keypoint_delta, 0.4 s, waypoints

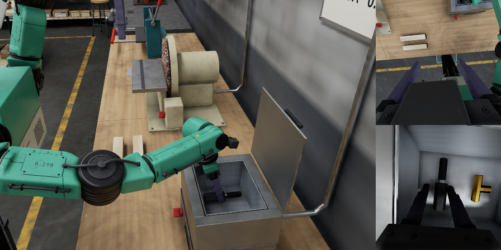R 95 665 719, 29 96 4, 15 -1 -99, 40. L -169 220 844, 0 100 0, 15 0 -99, 80. Camera 792, 0 52 86, 100 0 0

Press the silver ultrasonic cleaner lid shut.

R489409494535487505535487505 L500500500499500500499500500
